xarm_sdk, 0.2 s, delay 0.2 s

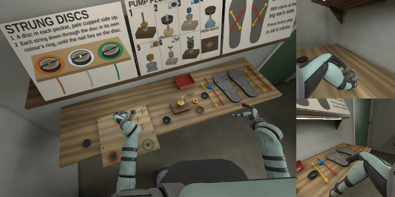R 418 -289 105, 63 44 -64, 57 -82 1, 81, tips 13 -10 103, 18 89 104, 3 90 105. L 472 368 51, 76 -9 -64, -11 -99 0, 28, tips 13 -10 104, 12 -63 105, 5 -38 52. Base. Camera 80 192 802, 54 1 -84, -5 -100 -4
right.set_servo_cartesian([418.1, -288.8, 105.1, 179.6, -50.1, 35.4])
right.set_gripper_position(850)
right.move_thumb(12.7, -10.4, 103.3)
right.move_index(17.8, 89.1, 104.2)
right.move_middle(3.4, 89.6, 105.2)
left.set_servo_cartesian([471.5, 368.3, 51.3, -179.9, -50.0, -6.6])
left.set_gripper_position(292)
left.move_thumb(13.0, -10.2, 104.5)
left.move_index(12.2, -63.2, 105.3)
left.move_middle(5.2, -37.9, 52.4)
base.move(0.0, 0.0, 0.0)

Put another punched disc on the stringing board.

right.set_servo_cartesian([417.8, -288.8, 105.2, 179.6, -50.1, 35.3])
right.move_thumb(12.6, -10.2, 103.3)
right.move_index(17.8, 89.0, 104.3)
right.move_middle(3.4, 89.4, 105.3)
left.set_servo_cartesian([378.6, 346.1, 48.9, -179.9, -50.2, -6.6])
left.set_gripper_position(128)
left.move_thumb(13.7, -22.6, 102.8)
left.move_index(13.5, -51.3, 103.4)
left.move_middle(5.2, -37.9, 52.3)
base.move(0.1, 0.0, 0.0)
